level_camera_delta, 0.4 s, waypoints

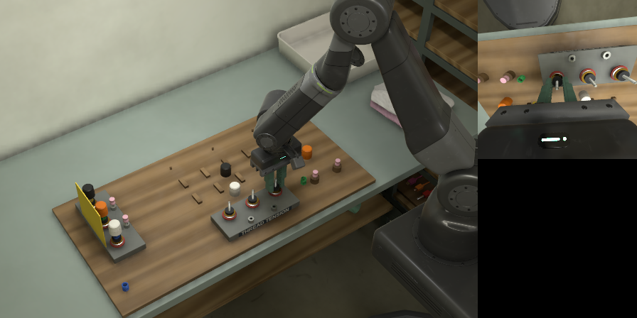R 81 1248 1179, 0 100 0, -83 0 -56, 20. Base. Camera 2091, 0 70 71, 100 0 0

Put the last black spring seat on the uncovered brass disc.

R501503500500501500515 B500499500
